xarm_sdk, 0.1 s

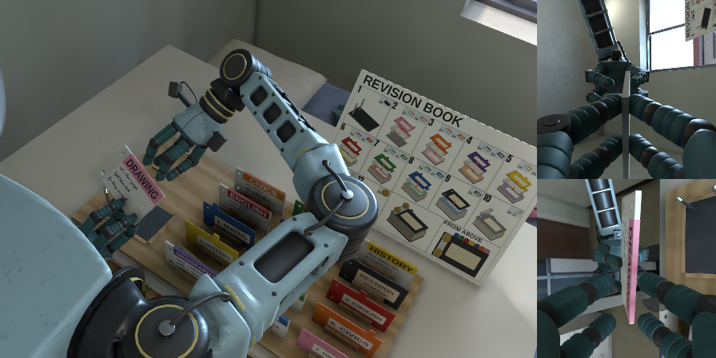R 383 11 221, -62 38 -68, 73 -5 -69, 17, tips 19 -17 131, 19 17 131, -19 17 131, -19 -17 131. L 310 38 149, 71 -39 59, 63 -2 -78, 0, tips 19 6 130, 19 -8 131, -19 -8 131, -19 7 131. Base. Camera -67 -373 897, 60 24 -77, 47 -88 9
right.set_servo_cartesian([382.9, 10.7, 221.3, -134.9, -14.2, 72.3])
right.set_gripper_position(130)
right.move_thumb(18.6, -16.6, 130.6)
right.move_index(18.6, 16.7, 130.9)
right.move_middle(-18.6, 16.7, 131.0)
right.move_ring(-18.6, -16.6, 130.7)
left.set_servo_cartesian([309.8, 38.2, 149.3, -52.9, 13.4, -109.1])
left.set_gripper_position(0)
left.move_thumb(18.6, 6.5, 129.8)
left.move_index(18.6, -8.0, 130.9)
left.move_middle(-18.6, -7.5, 130.9)
left.move_ring(-18.6, 7.0, 130.9)
base.move(0.0, 0.0, 0.0)

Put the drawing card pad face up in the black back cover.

right.set_servo_cartesian([370.5, -56.9, 210.0, -143.0, -12.3, 75.6])
right.set_gripper_position(133)
right.move_thumb(18.6, -15.9, 130.5)
right.move_index(18.6, 16.9, 131.1)
right.move_middle(-18.6, 16.6, 131.0)
right.move_ring(-18.6, -16.5, 130.8)
left.set_servo_cartesian([318.3, 43.0, 139.8, -61.7, 9.5, -106.3])
left.move_thumb(18.6, -14.5, 116.9)
left.move_index(18.6, 26.8, 106.2)
left.move_middle(-18.6, 27.4, 105.4)
left.move_ring(-18.6, -27.3, 106.2)
base.move(-0.1, 0.0, 0.0)
